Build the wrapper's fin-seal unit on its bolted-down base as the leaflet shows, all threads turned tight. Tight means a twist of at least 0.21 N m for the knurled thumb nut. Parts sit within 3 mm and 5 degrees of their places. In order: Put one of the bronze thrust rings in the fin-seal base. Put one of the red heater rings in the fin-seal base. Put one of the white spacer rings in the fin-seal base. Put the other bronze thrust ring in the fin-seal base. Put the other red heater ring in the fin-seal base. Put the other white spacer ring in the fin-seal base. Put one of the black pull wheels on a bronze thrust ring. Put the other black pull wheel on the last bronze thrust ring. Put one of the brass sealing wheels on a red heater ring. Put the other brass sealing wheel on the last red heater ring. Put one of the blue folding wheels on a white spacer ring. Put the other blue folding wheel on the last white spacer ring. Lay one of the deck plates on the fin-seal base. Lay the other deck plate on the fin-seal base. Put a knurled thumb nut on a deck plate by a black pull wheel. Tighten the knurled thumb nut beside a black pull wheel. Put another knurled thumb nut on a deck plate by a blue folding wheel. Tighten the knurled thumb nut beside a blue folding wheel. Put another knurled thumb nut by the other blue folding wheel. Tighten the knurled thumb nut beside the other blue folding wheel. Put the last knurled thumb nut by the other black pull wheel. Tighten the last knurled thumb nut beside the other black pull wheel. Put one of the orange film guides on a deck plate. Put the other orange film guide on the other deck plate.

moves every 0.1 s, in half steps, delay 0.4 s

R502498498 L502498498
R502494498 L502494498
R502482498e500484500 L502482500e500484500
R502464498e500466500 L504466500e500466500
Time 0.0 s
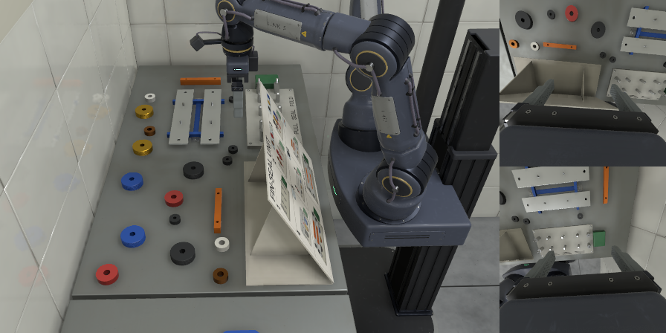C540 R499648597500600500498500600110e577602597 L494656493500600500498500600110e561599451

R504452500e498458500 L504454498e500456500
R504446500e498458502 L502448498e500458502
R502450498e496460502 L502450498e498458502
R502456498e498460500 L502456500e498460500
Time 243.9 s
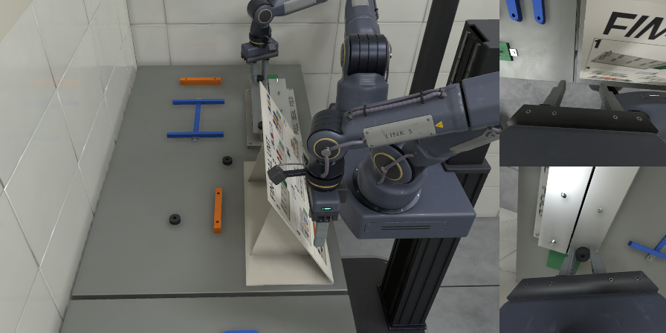C540 R509706603500600500407500463027e582633629 L534679414500600500497500600064e604588398

R500500500500604500500
R500500500500602500500e494480492
R502500500500602498500
R502500500500604500500e492476490
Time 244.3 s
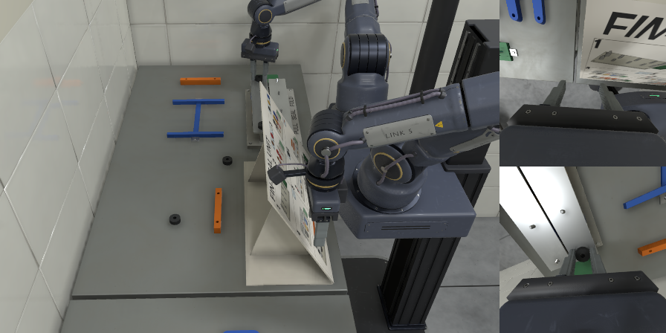C540 R509706603499600500408500539027e581628628 L534679414500600500497500600064e604588398

R502500500500602500500e492480492
R502500500500604498500
R502500500500602498500e490474488
R500500500500602500500e492480490
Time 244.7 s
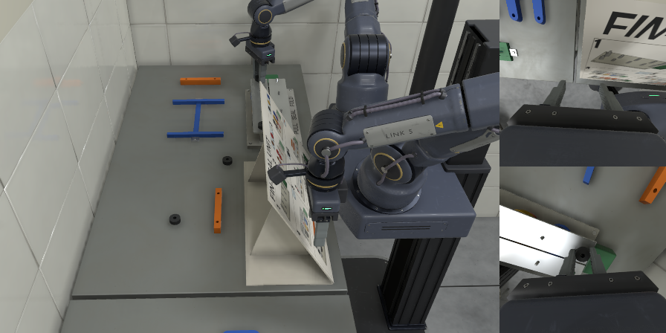C540 R509706603499600500460500592027e580623626 L534679414500600500497500600064e604589398

R500500500500604500500
R500500500500604500500e490476486
R502500500500604500500
R502500500500602500500e490476486
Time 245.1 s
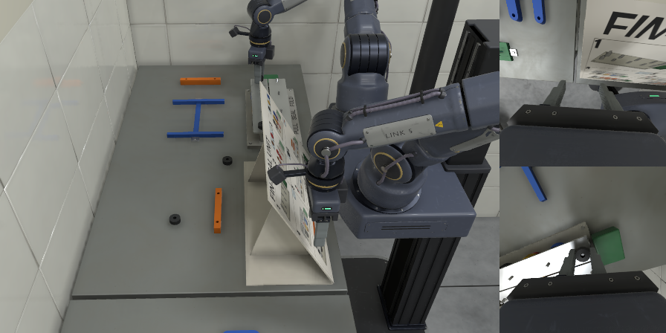C540 R509706603500600500526500596027e579618624 L534679414500600500497500600064e604588398

R502500500500602500500
R502500500500604500500e488476484
R502500500500604500500
R502500500500602500500e488478484
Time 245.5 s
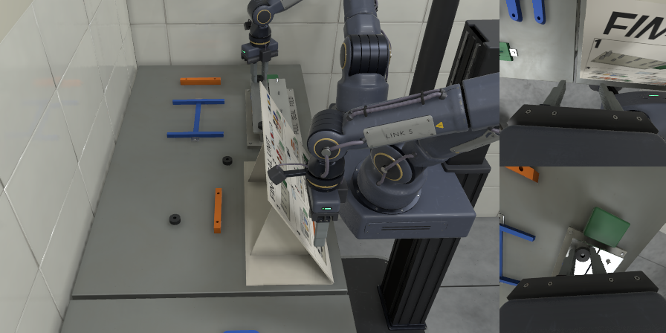C540 R509706603500600500591500542026e577612621 L534679414500600500497500600064e604589398

R502500500500604500500
R502500500500604500500e488480484
R502500500500596500500
R502500500500562500500
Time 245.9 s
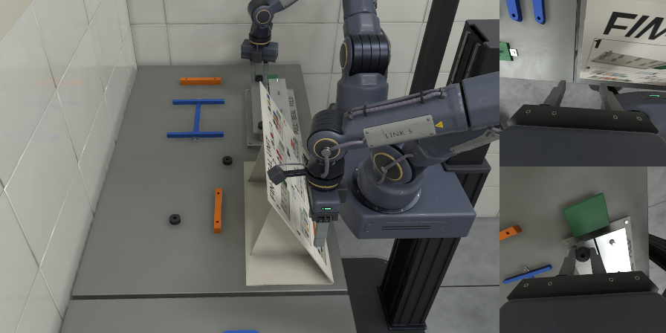C540 R509706603500600500594500467026e574607617 L534679414500600500497500600064e604588398

hold
hold
hold
R502500500500500500510
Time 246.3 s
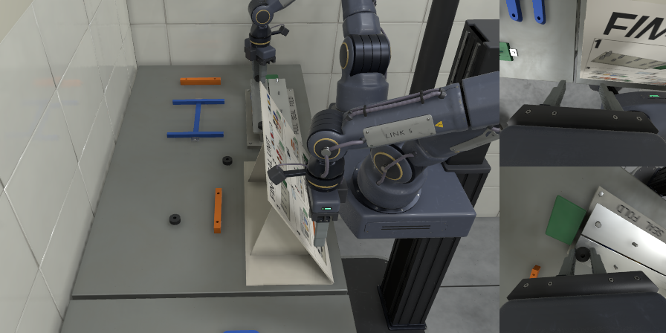C540 R509706603500600500550500413026e572602614 L534679414500600500497500600064e604588398

hold
hold
hold
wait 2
R500498500500476500500e504510508
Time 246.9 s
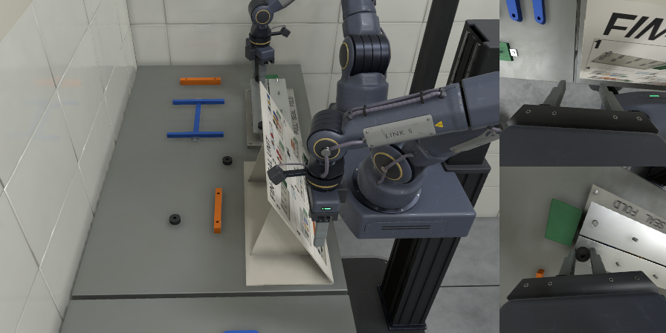C540 R509706603500600500546500411027e571601613 L534679414500600500497500600064e604588398

R500498500500434500500
R502500500500406500500e510524518
R502500500500396500500
R502500498500396500500e512528520
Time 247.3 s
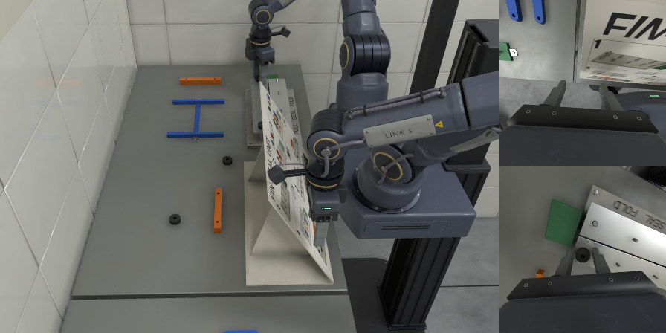C540 R510707603500600500548500412037e571601613 L534679414500600500497500600064e604588398

R500498498500396500500
R502498500500396500500e510528518
R502498500500396500500
R502500500500396500500e510528516
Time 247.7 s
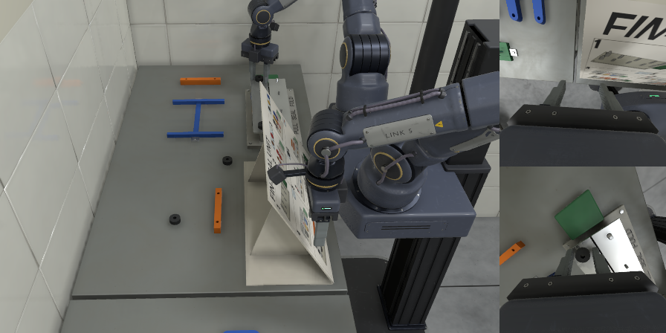C540 R510707603500600500589500454037e574605616 L534679414500600500497500600064e604588398

R500500500500394500500
R500500500500394500500e508530516
R500498498500394500500
R502500500500394500500e510528514
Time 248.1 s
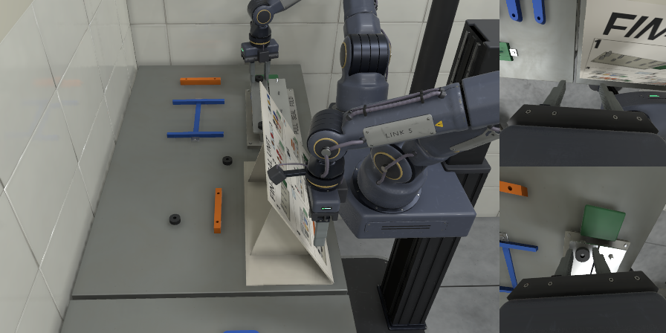C540 R509706603500600500596500529037e576611620 L534679414500600500497500600064e604588398

R502500500500396500500
R502500500500394500500e508528512
R500498498500394500500
R500498498500398502500e506526510
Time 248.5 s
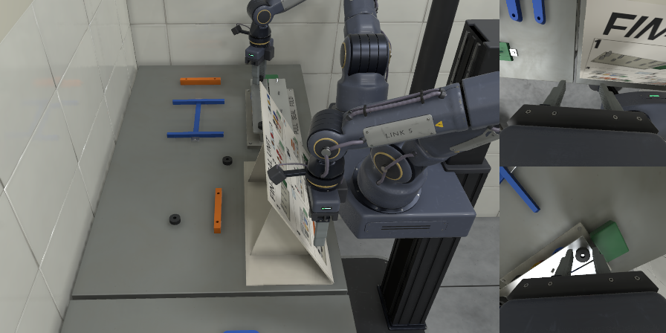C540 R509706603500600500538500593037e578617623 L534679414500600500497500600064e604588398

R502500498500394502500
R502500500502396500500e506526510
R500498500502394500500
R500498500500396500500e506522508
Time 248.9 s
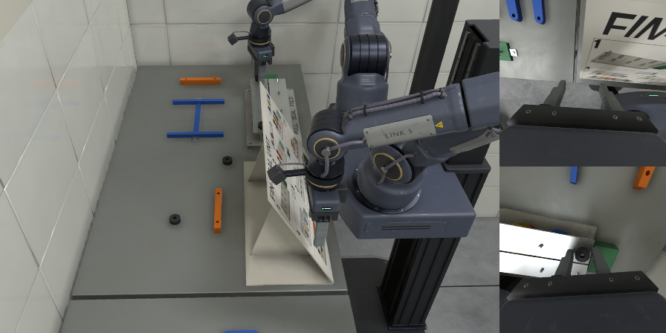C540 R509706603500600500460500592037e580622626 L534679414500600500497500600064e604588398

R502500500500394500500
R502500498500396500500e502522506
R502498498500396500500
R502498500500418500500e502518504
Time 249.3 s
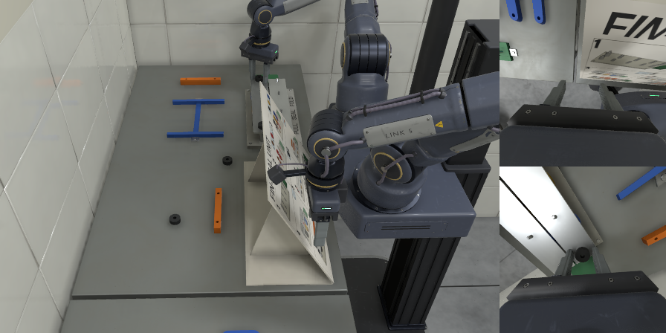C540 R509706603500600500407500537037e581628628 L534679414500600500497500600064e604588398

R500498500500460500500
hold
hold
hold
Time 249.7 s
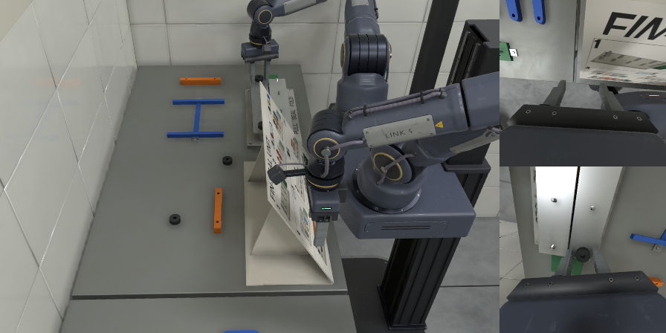C540 R509706603500600500407500463037e582632629 L534679414500600500497500600064e604588398

R502500500500502500463
hold
hold
hold
hold
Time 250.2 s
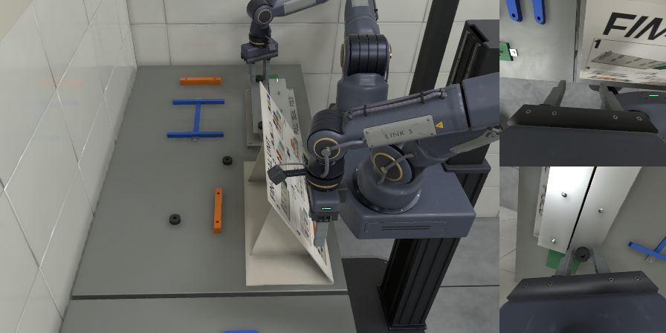C540 R509706603500600500411500454037e582633629 L534679414500600500497500600064e604589398

hold
R502498498500524500500
R502498498500566500500e500488498
R502498498500596500500
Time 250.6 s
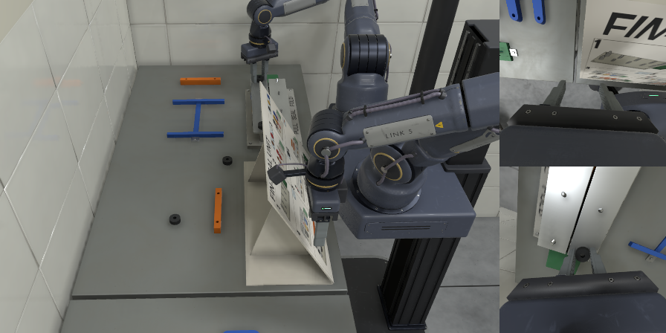C540 R509707603500600499411500454027e582633629 L534679414500600500497500600064e604589398

R502498498500606500500e496480494
R502498498502604500500
R500498498500606500500e494478492
R500498498500606500500
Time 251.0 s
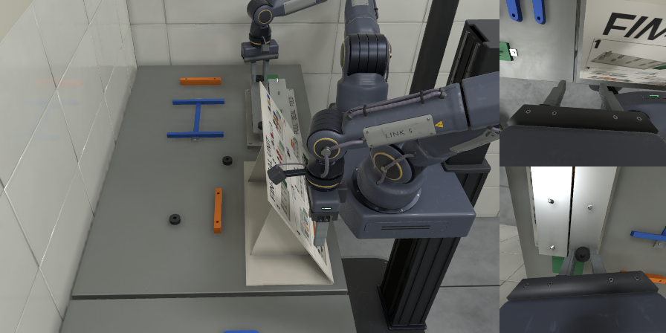C540 R509707603500600499403500475027e582632629 L534679414500600500497500600064e604588398

R500498500500606500500e494478492
R500498500500606500500e496482494
R500498500500608500500
R500498500500608500500e492476490
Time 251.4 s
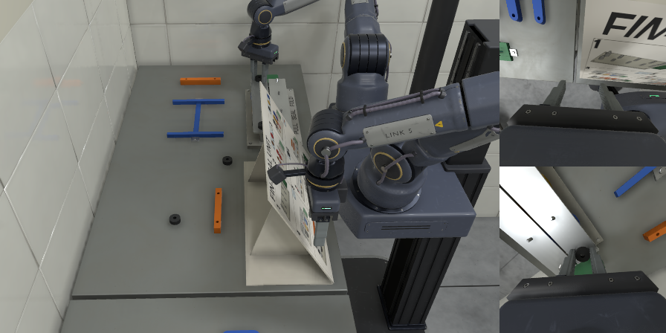C540 R509707603500600500420500560026e581627628 L534679414500600500497500600064e604588398

R500498500500608500500
R500498500500606500500e492476488
R500498500500606500500
R500498500500608500500e492476488
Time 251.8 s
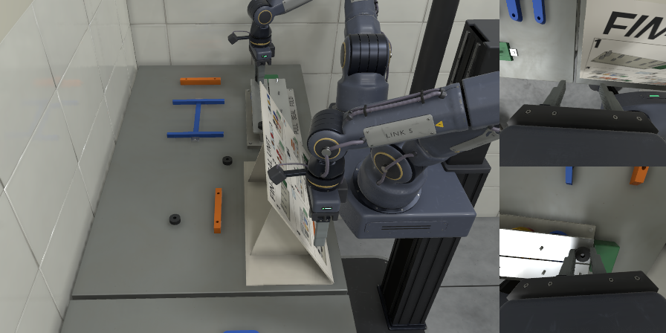C540 R510707603500600500487500599026e580622626 L534679414500600500497500600064e604588398

R500500500500606500500
R500498500500606500500e490474486
R500500500500608500500
R500500500500608500500e490474484
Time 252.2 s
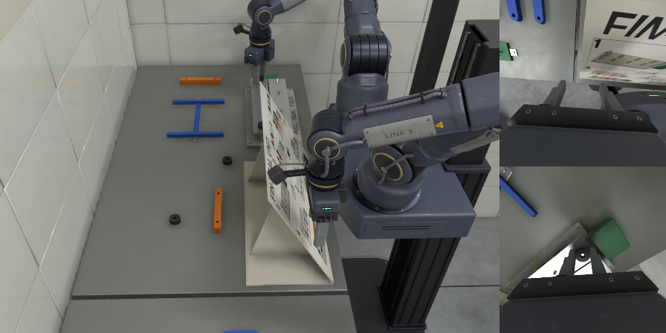C540 R510707603500600500554500584026e578616623 L534679414500600500497500600064e604588398

R502500500500608500500
R502500500500608500500e490476484
R502500500500606500500
R502500500500606500500e488478482
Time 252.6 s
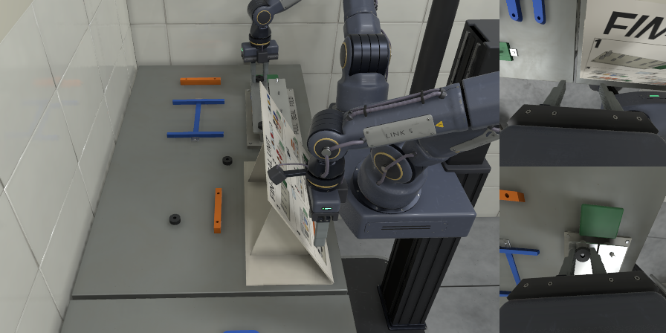C540 R509707603500600500598500521026e576611620 L534679414500600500497500600064e604588398

R502500500500606500500
R502498500500582500500e490484486
R502498500500540500500
R502498500500510500500
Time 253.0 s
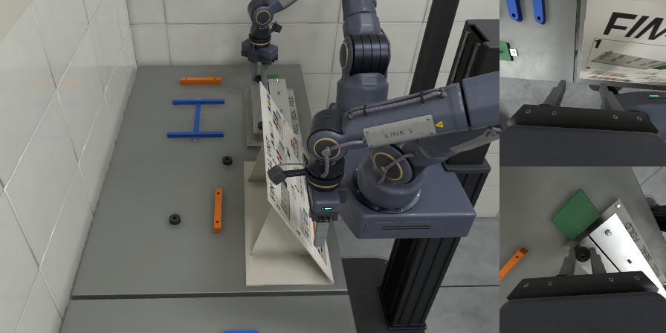C540 R509707603500600500576500435026e573605616 L534679414500600500497500600064e604588398

hold
hold
R502498500500500500510
hold
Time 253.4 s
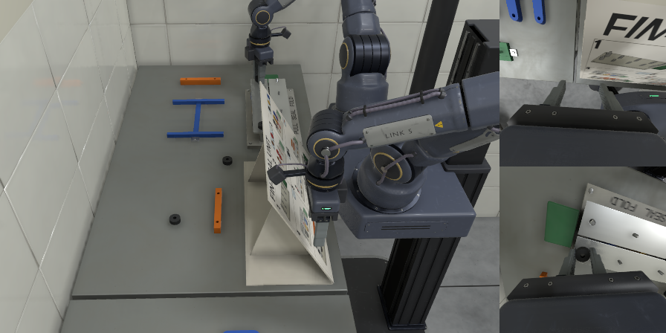C540 R509707603500600500538500408026e571602613 L534679414500600500497500600064e604588398

hold
hold
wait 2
R500500500500476500500
R502500500500434500500e506516512
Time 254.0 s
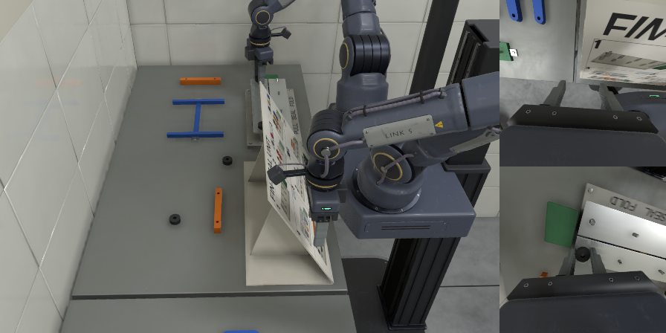C540 R509707603500600500538500407027e571602613 L534679414500600500497500600064e604588398

R502500500500406500500
R502500500500398500500e512526520
R502498498500396500500
R502498500500396500500e512528518
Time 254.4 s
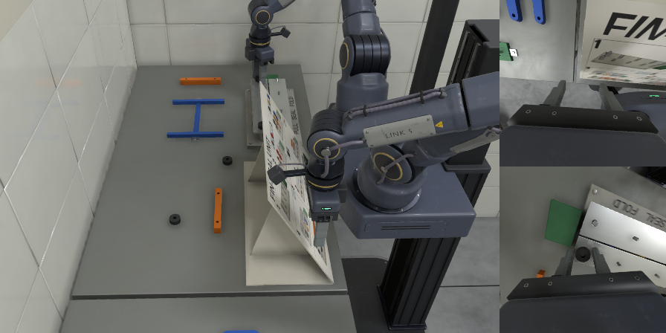C540 R509707603500600500544500410036e572602614 L534679414500600500497500600064e604588398

R500498500500394500500
R500500500500396500500e510528518
R502500500500396500500
R502500498500396500500e510528516
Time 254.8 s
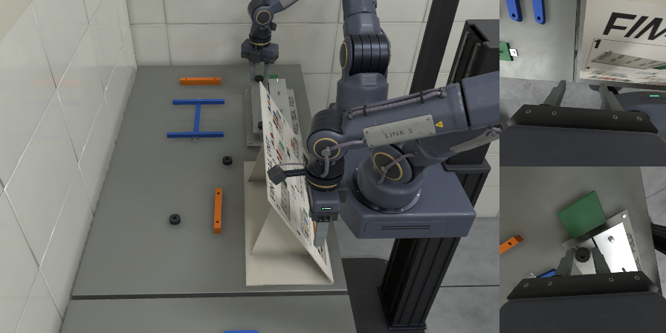C540 R510707603500600500596500473036e574607617 L534679414500600500497500600064e604588398

R500498498500396500500
R500500500500396500500e508528514
R502500500500396500500e508528514
R502500500500394500500e508528514
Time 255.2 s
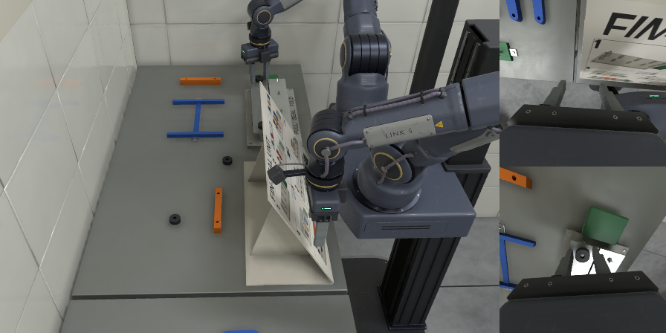C540 R510707603500600500587500549036e577612621 L534679414500600500497500600064e604588398

R502498500502396500500
R502498498500396500500e506526510
R500498498500394500500
R500500500500396500500e506526510
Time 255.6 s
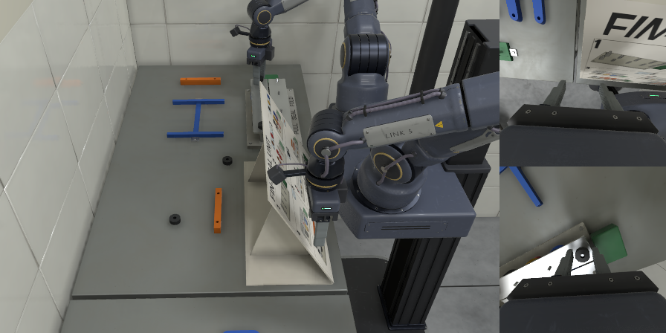C540 R509707603500600500527500596036e579618624 L534679414500600500497500600064e604588398

R500500500500396500500
R502500498500396500500e504524508
R502498498500394500500
R502498500500396502500e504524506
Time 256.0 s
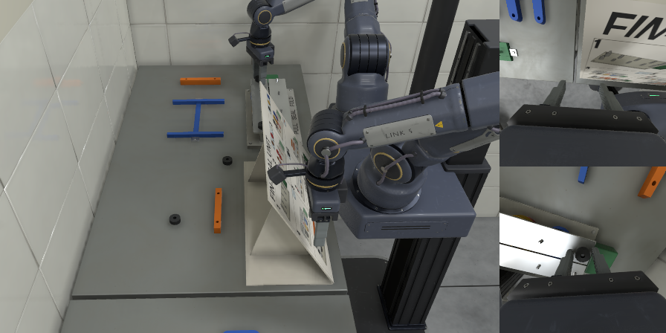C540 R509707603500600500451500587036e580624626 L534679414500600500497500600064e604588398

R500498500500396502500
R500500498500396500500e500522506
R502500500500418500500
R502500500500458500500
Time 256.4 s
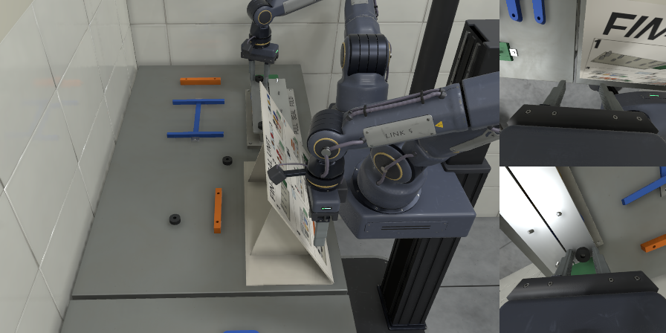C540 R509707603500600500404500527036e581628628 L534679414500600500497500600064e604588398

R502498500
hold
hold
R500498498500500500463
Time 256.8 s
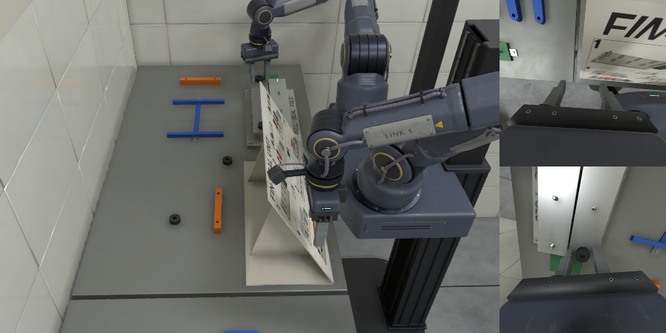C540 R509707603500600499406500466036e582633629 L534679414500600500497500600064e604588398

hold
R502500500
R502500500
hold
hold
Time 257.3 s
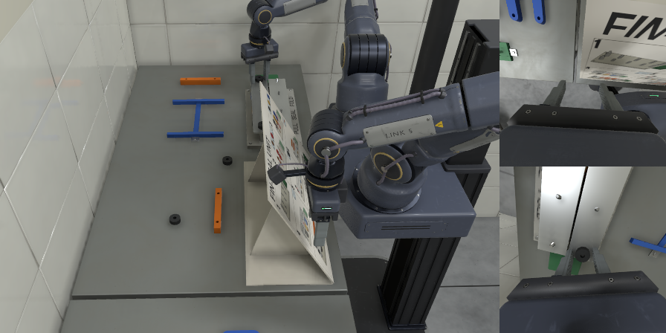C540 R509707603500600500408500461036e581633629 L534679414500600500497500600064e604588398

R502498498500524500500
R502498498500564500500e500492498
R502498498500592500500
R502498498500602500500e500484496
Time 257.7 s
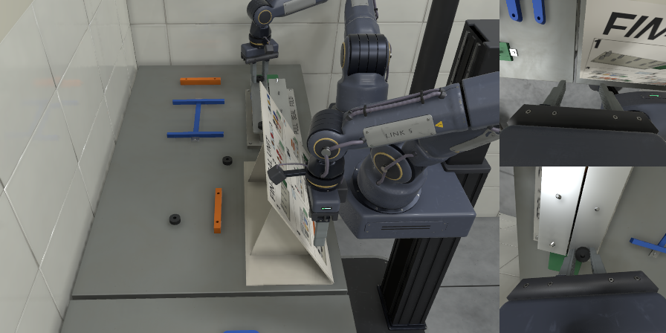C540 R509707603500600500408500462027e581633629 L534679414500600500497500600064e604588398

R502498500500602500500
R500498500500602500500e498478494
R500498500500602500500
R500498500500604500500e494478492
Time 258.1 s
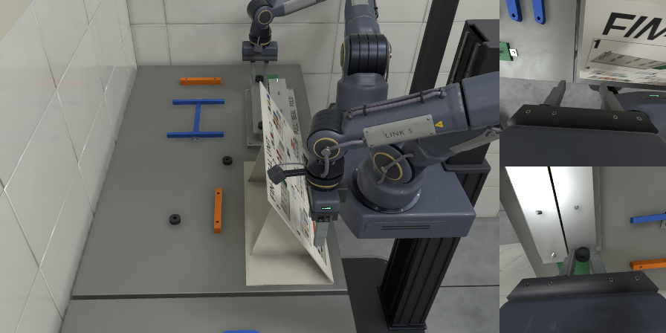C540 R509707603500600500401500510026e581631629 L534679414500600500497500600064e604588398

R500498500500602500500
R500498500500602500500e494478492
R500498500500604500500
R500498500500602500500e492478490
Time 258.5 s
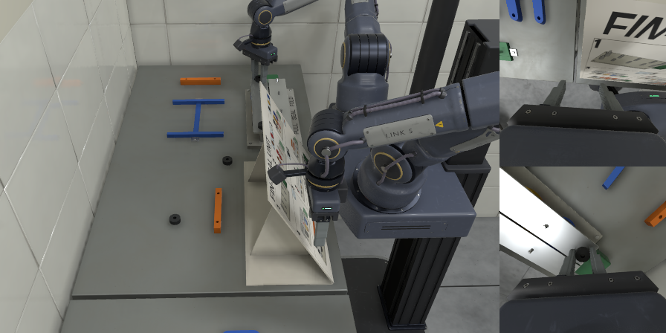C540 R509707603500600500435500576026e581626627 L534679414500600500497500600064e604588398

R500498500500604500500
R500498500500602500500e492478490
R500498500500602500500
R500498500500604500500e488476486
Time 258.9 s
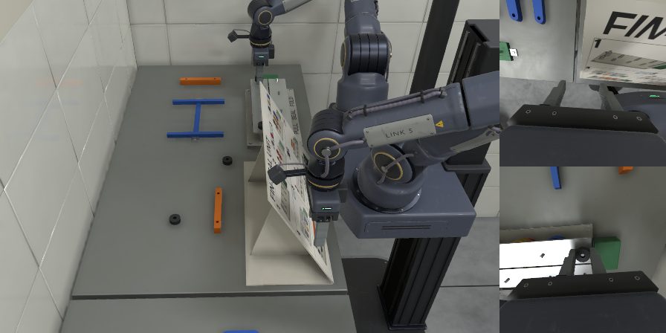C540 R510707603500600500506500600026e579621625 L534679414500600500497500600064e604588398

R500498500500602500500
R500498500500600500500e492478486
R500498500500602500500
R502498500500604500500e490476486
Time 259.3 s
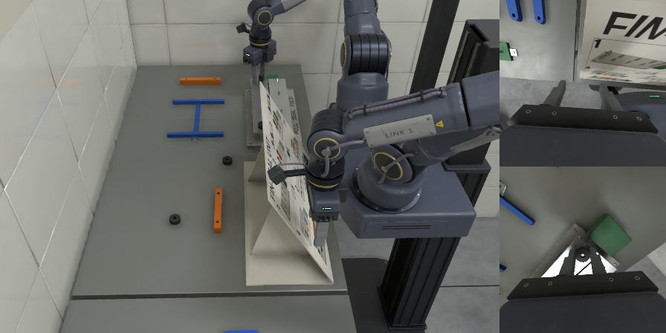C540 R509707603500600500574500567026e578616623 L534679414500600500497500600064e604588398

R502498500500580500500
R502498500500542500500
hold
hold
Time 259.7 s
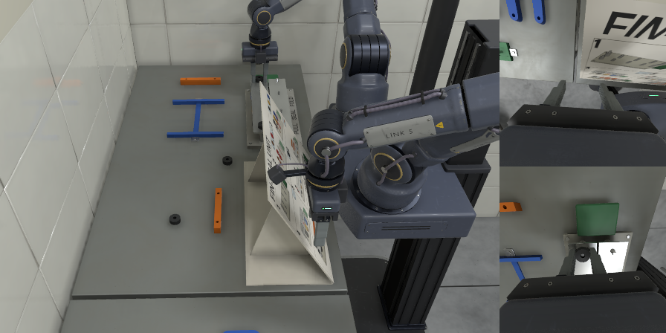C540 R509707603500600500600500499027e575610620 L534679414500600500497500600064e604589398

R502498500500524500500
R502498500500542500500
R502498500500532500500e498496496
hold
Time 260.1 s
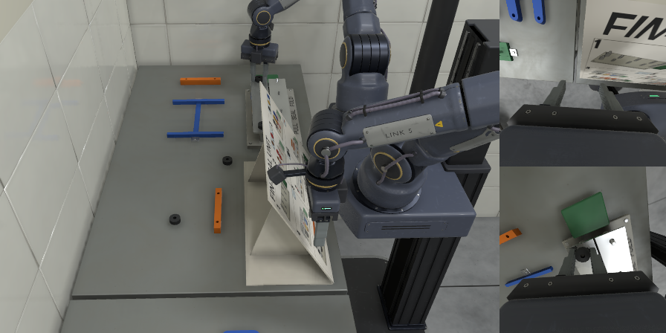C540 R509707603500600500596500472027e574608618 L534679414500600500497500600064e604588398

hold
hold
R500498500500530500500
R500498500500554500500
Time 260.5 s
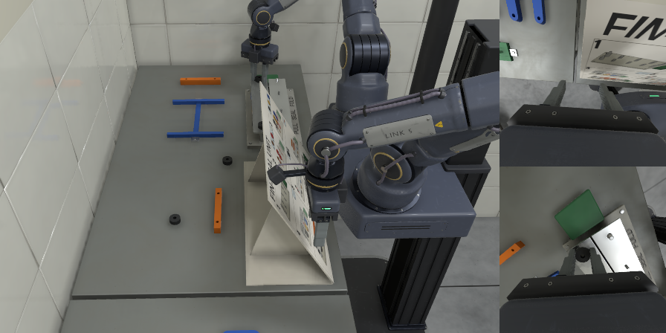C540 R509707603500600500588500453026e574606617 L534679414500600500497500600064e604588398

R500498498500540500500
hold
hold
hold
